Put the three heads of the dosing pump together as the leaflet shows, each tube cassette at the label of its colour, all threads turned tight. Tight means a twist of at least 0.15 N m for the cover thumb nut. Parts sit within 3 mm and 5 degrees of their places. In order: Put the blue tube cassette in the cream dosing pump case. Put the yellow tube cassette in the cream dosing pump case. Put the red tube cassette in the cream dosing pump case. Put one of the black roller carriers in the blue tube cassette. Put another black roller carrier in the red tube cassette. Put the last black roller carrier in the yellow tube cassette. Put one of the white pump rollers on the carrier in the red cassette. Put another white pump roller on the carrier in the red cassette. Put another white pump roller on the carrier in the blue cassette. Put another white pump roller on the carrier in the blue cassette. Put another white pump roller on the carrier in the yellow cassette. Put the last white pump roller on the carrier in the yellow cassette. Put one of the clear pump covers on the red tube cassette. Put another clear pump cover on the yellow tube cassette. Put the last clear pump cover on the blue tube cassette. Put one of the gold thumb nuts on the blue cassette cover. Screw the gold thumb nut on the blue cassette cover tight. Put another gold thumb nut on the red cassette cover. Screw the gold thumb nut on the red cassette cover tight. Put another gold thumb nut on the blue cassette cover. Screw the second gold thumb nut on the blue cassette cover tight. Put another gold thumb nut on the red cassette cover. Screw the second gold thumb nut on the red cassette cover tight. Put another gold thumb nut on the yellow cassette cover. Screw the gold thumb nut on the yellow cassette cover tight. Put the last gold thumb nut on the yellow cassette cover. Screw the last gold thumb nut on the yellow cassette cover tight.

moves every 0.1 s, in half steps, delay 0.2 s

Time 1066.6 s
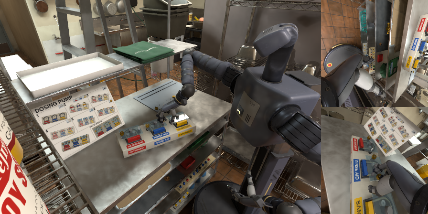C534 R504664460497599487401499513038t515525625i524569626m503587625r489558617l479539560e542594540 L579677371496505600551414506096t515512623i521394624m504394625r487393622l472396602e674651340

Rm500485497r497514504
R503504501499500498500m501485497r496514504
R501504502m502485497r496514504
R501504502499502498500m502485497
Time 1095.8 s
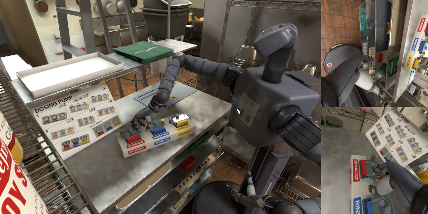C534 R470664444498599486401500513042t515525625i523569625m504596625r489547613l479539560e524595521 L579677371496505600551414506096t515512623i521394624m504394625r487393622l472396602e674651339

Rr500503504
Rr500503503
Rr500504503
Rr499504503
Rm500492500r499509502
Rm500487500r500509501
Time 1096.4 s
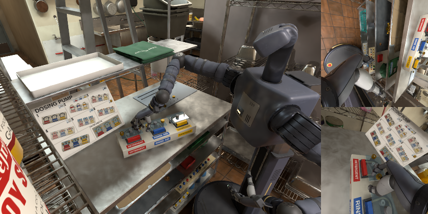C534 R470665444498599486401500513042t515525625i523569625m504596625r488553620l479539560e524595520 L579677371496505600551414506096t515512623i521394624m504394625r487393622l472396602e674651339

Rr500508500
Rm500488500r501509500
Rm499487499r501510501
Rr502512502
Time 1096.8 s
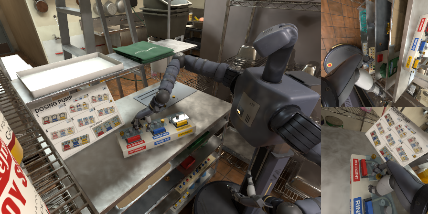C534 R470664444498599486401500513038t515525625i523569625m504589625r488559620l479539560e524595521 L579677371496505600551414506096t515512623i521394624m504394625r487393622l472396602e674651339

Rr501514504
Rr500514504
R501502497r499514504
Rr498514504
Rr497514504
Rr497514504
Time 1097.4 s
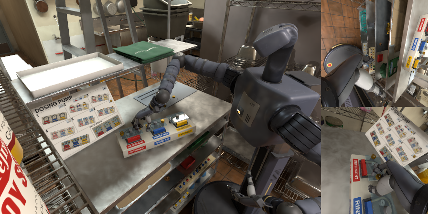C534 R470664444498599487401500513038t515525625i523569625m504588626r488560619l479539560e524595520 L579677371496505600551414506096t515512623i521394624m504394625r487393622l472396602e674651339

hold
R498504501500502500500r499514504
R496504498500516500500r500515504
R492502495498532501500r501515503
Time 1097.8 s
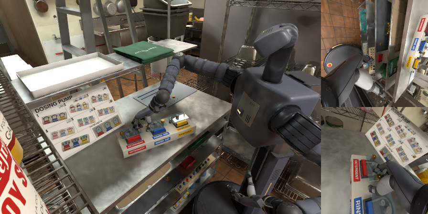C534 R470664444498599487401499513038t515525625i523569625m504588626r487561620l479539560e523595520 L579677371496505600551414506096t515512623i521394624m504394625r487393622l472396602e674651340

R490502492497538499500r502515503e478498460
R489502490499540498500r503515503
R488502491500540500500r504515503
R488502491500538500500
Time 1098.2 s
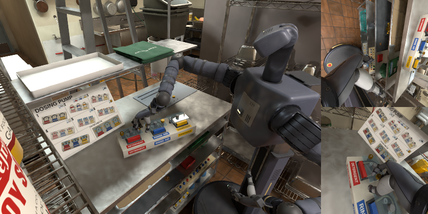C534 R469664443494599488408500539038t515525625i523569625m506588626r487562620l479539560e519595513 L579677371496505600551414506096t515512623i521394624m504394625r487393622l472396602e674651339

R486502492498538501500
R486502492498538501500r503515503
R487502494498524501500
R491502496
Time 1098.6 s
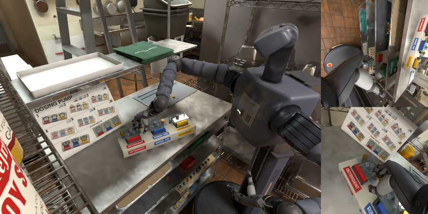C534 R467664442491599490423500563038t515525625i523569625m508588626r488563620l479539560e515596504 L580677371496505600551414506096t515512623i521394624m504394625r487393622l472396602e674651339

hold
hold
R488502496500516500500
R483502496500534500500r504514503e488502465
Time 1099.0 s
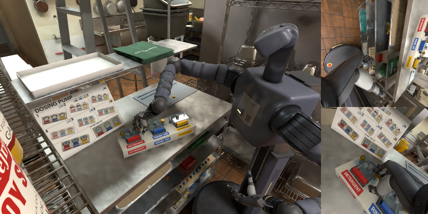C534 R466664441491599490425500566038t515525625i523569625m508588626r488564620l479539560e515596503 L580677371496505600551414506096t515512623i521394624m504394625r487393622l472396602e674651340

R481502495498540501500e488502461
R481502495499540503500e488504458
R480502498499540503500r504513503
R479504501498536501500r504511503
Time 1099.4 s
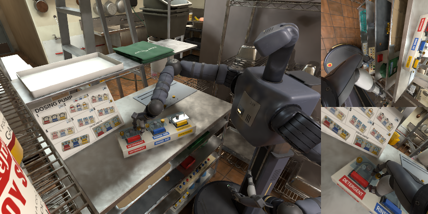C534 R464664441488599493448499586037t515525625i523569625m510587626r487566620l479539560e512597495 L580677371496505600551414506096t515512623i521394624m504394625r487393622l472396602e674651340

R484504500498522501500r504508502
R489504502r504505502
R490504504499502503500r504502502
Rr504499502
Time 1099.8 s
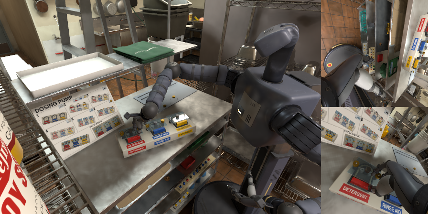C534 R463664440488599495460500592036t515525625i523569625m510585626r485567621l479539560e511598490 L580677371496505600551414506096t515512623i521394624m504394625r487393622l472396602e674651340

Rm499500500r504494501
Rm501512500r503494501
Rm501516500r504494501
Rm501516499r503493501
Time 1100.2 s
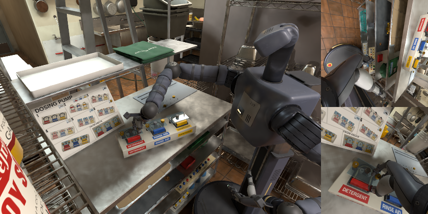C534 R463664441487599496461499592037t515525625i523569625m511588627r486564622l479539560e511598490 L580677371496505600551414506096t515512623i521394624m504394625r487393622l472396602e674651340

Rm501505499r502493500
Rm500497500r500493500
Rm500494500r499492499
Rm498496500r498497499
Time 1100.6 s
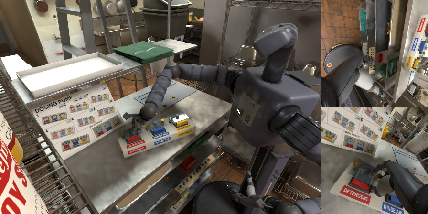C534 R461664441487599495460499592043t515525625i523569625m511598626r489553622l479539560e511599490 L579677371496505600551414506096t515512623i521394624m504394625r487393622l472396602e674651340

Rm496498500r499502499
Rm495500500r499505500
Rm495500499
Rm495500499
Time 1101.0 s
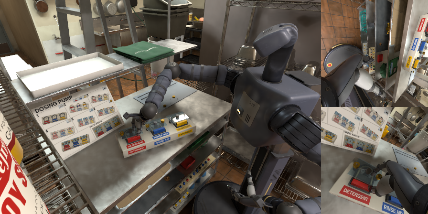C534 R462664441486599495460500592042t515525625i523569625m508596626r488553621l479539560e511599490 L579677371496505600551414506096t515512623i521394624m504394625r487393622l472396602e674651340

Rr500501500
R500498500m499500500
R500484500
R500472500
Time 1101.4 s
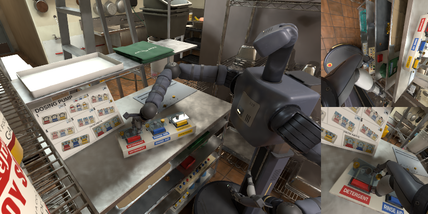C534 R462664441487599495460500592042t515525625i523569625m503596625r487555621l479539560e511599490 L579677371496505600551414506096t515512623i521394624m504394625r487393622l472396602e674651340

R500478500m501500500
hold
hold
R500500500
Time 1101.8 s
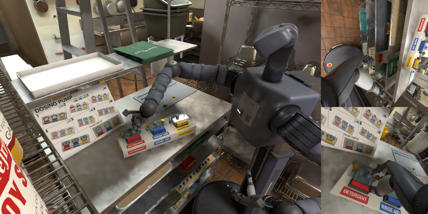C534 R462660441486599495460500592042t515525625i523569625m504596625r487555621l479539560e511597491 L579677371496505600551414506096t515512623i521394624m504394625r487393622l472396602e674651340

R500498500
R500488500
R500482500
R501486502
hold
R500500500
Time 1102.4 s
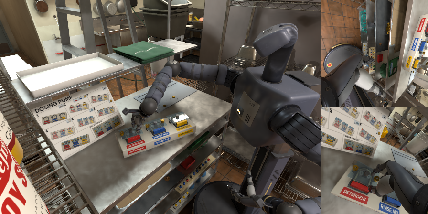C534 R462658441486599495460500592042t515525625i523569625m504596625r487555621l479539560e511596491 L579677371496505600551414506096t515512623i521394624m504394625r487393622l472396602e674651340

hold
B500500499
B500500493
B500500481
B500500467
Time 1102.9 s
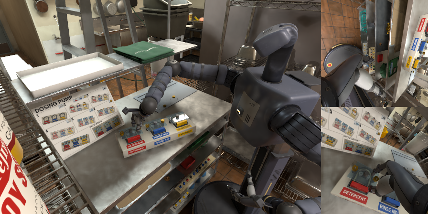C534 R462658441486599495461500592042t515525625i523569625m504596625r487555621l479539560e512596492 L579677371496505600551414506096t515512623i521394624m504394625r487393622l472396602e673651339

R500500504 B500500454
B500500444
R501500504 L500500503 B500500436
L498500501 B500500430
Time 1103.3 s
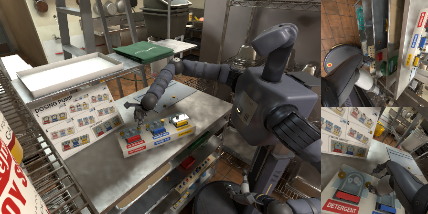C534 R465658459486599496471499596042t515525625i523569625m504596625r487555621l479539560e522596506 L574677376507505600551414501096t515512623i521394624m504394625r487393622l472396602e662651333

B500500427
B500500426
B500500428
B500500433
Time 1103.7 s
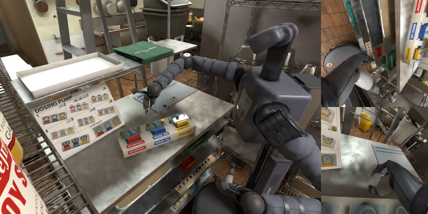C534 R478658495485599500495500600042t515525625i523569625m504596625r487555621l479539560e542596525 L563677389531505595550414488096t515512623i521394624m504394625r487393622l472396602e641651326

B500500441
B500500450
L501500498 B500500461
R499498497 B500500474
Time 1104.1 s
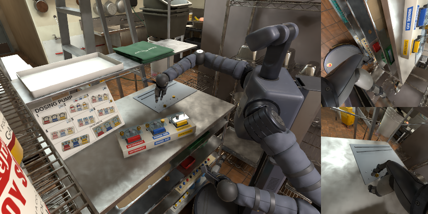C534 R494658520486599502513500599042t515525625i523569625m504596625r487555621l479539560e563596537 L558677399548505588547414479096t515512623i521394624m504394625r487393622l472396602e623651323

B500500487
R497500497 L501500498
hold
hold
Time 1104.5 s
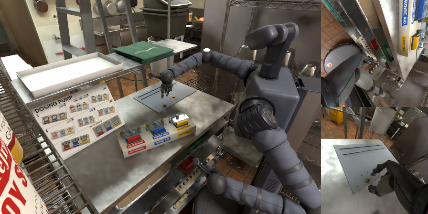C534 R499658526486599503519500598042t515525625i523569625m504596625r487555621l479539560e568596540 L557677402553505585546414477096t515512623i521394624m504394625r487393622l472396602e618651323

hold
Rt500492500i500507501m501492501r501495496
Rt500482500i500516501m502491500r503480469
Rt500475500i500523500m502501500r502488448
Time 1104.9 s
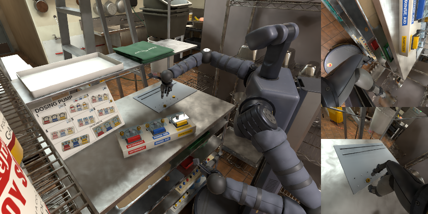C534 R498658526486599503518500598043t515524625i523570625m505594626r487554620l479539560e568596540 L557677402552505585546414477096t515512623i521394624m504394625r487393622l472396602e618651323

Rt500477500i500527499m501514499r501494457
Rt500483499m500517500r500502480
Rt500489498r500500495
Rt500492498i500503499
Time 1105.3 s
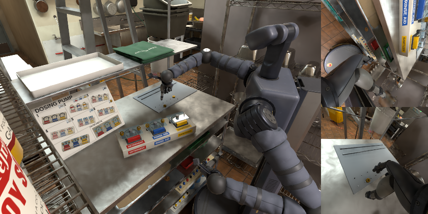C534 R498658526486599503518500598090t515496625i524601625m506602625r490539570l479539560e568596540 L557677402552505585546414477096t515512623i521394624m504394625r487393622l472396602e618651323

Ri500503499
Rr500501499
Ri500501500
Ri500501500r500501499
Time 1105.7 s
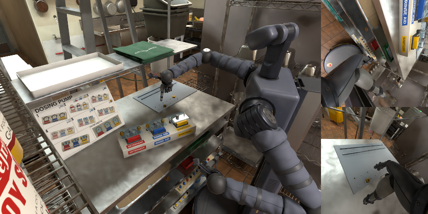C534 R498658526486599503518500598096t515487623i524606624m506606626r490540567l478539560e568596540 L557677402552505585546414477096t515512623i521394624m504394625r487393622l472396602e618651323

Rr500501499
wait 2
R503516508499486497500t500511501i500494501m500495499
R507532514500472496500t500517501i500488501m500488499
R507540519499468493500t500516501i500487501m500488500
R505542518499466493500t500513500i500488500m500487500
